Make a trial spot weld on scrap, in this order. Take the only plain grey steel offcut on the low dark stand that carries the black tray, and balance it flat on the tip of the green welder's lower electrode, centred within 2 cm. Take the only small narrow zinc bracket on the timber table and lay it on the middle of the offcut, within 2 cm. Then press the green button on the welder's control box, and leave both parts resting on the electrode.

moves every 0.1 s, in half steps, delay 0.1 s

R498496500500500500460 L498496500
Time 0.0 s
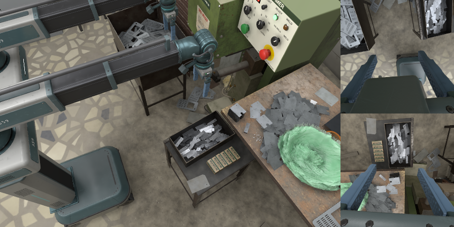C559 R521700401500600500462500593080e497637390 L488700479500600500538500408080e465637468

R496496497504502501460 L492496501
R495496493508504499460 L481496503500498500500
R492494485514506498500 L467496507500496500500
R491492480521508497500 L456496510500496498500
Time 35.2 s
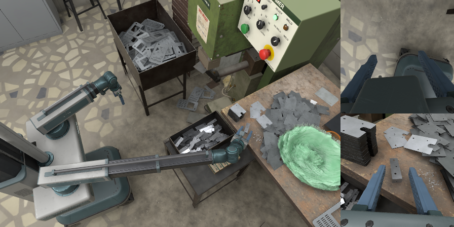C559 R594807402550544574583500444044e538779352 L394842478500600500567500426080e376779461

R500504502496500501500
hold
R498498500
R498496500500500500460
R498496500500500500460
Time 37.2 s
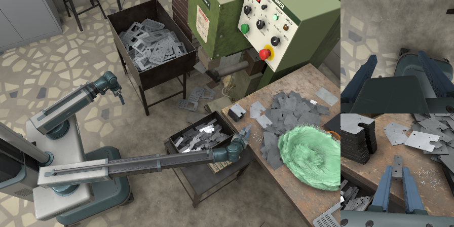C559 R594808403550547573583500444019e538778353 L394841478500600500567500426080e376778461

R498454500e500462500 L498456500e502462500
R498444500e500456500 L500446500e502456500
R500440500e498456498 L500440500e502456500
R500442500e500456498 L498440500e502456500
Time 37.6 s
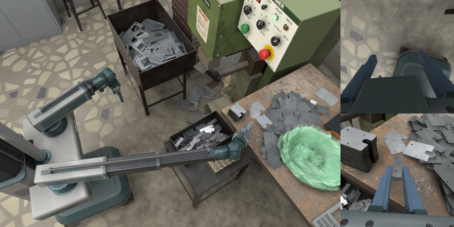C559 R594799403550546574583500444019e538771353 L394833478500600500567500426080e376771461

R498444500e500456498 L498440500e500456500
R498446500e498456500 L498440500e502456500
R498446500e500456500 L498440500e502456500
R498448500e500456500 L498442500e502456500
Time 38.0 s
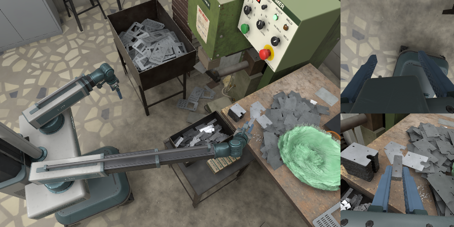C559 R595788403550545574583500444019e538761352 L394823478500600500567500426080e376761461

R498446500e500456500 L500440500e502456500
R498448500e500456500 L500442500e502456500
R498454500e502456502 L498448498e502456500
R498466500e504462503 L498460498e500462500
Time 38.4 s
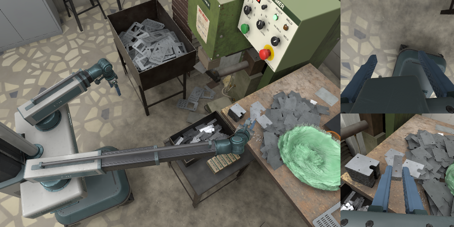C559 R594778403550546574583500444019e538749352 L394811478500600500567500426080e376749461

R498480500e502480502 L498478500e502480500
hold
hold
hold
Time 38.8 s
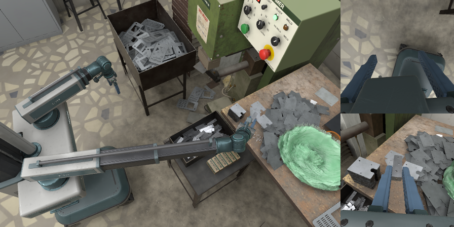C559 R594776403550547573583500444019e538746353 L394809478500600500567500426080e376746461

hold
R485498506500504502500
R468502513498508502500
R446504524495512503500
R432506532495514503500
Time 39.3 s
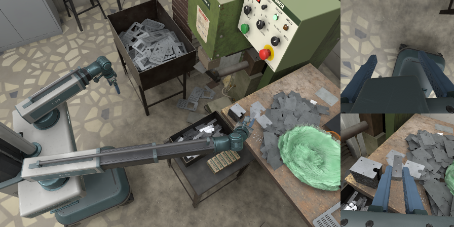C559 R591776404551547572581500442019e534746355 L394809478500600500567500426080e376746461

R421506539495516503500
R415504544497516504500
R412500550498514502500
R415496552498514500500
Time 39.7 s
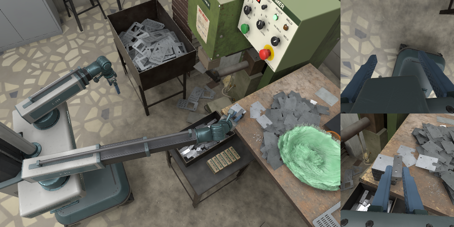C559 R575778413558551564574501433019e514746366 L394809478500600500567500426080e376746461

R415492554500512498500
R417490556503510496500
R422488561503508496500
R427486570503504494500
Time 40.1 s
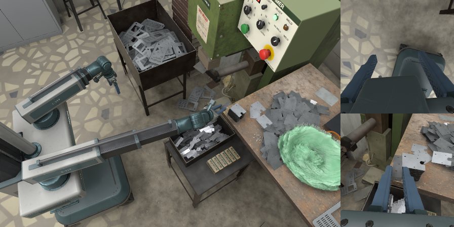C559 R556778424564550558567500426019e492746379 L394809478500600500567500426080e376746461

R434484577505502495500
R439482582505500495500
R443482585505498495500
R443484586505494495500
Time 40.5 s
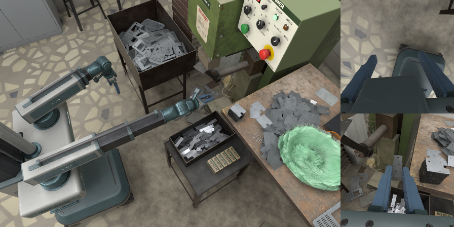C559 R542775441567546558566499425019e477746393 L394809478500600500567500426080e376746461

R446486589505492497500
R450488590505492497500
R458488593505492497500
R464490592502490498500
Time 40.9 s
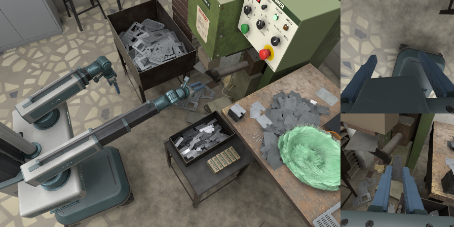C559 R529773463565542563569500428019e467746411 L394809478500600500567500426080e376746461

R472492581502490498500
R480492566502492498500
R487494547
R492496529500496500500
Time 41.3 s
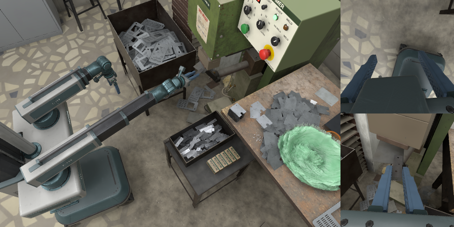C559 R524772480562540568574500432019e465746422 L394809478500600500567500426080e376746461

R494496513500498500500
hold
hold
hold
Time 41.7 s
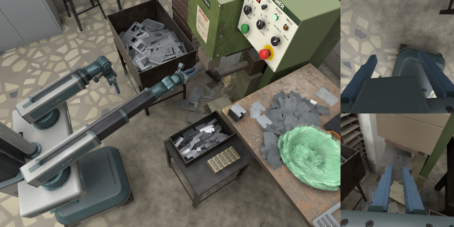C559 R523772483561540568574500433019e465746424 L394809478500600500567500426080e376746461

hold
hold
R501496496
hold
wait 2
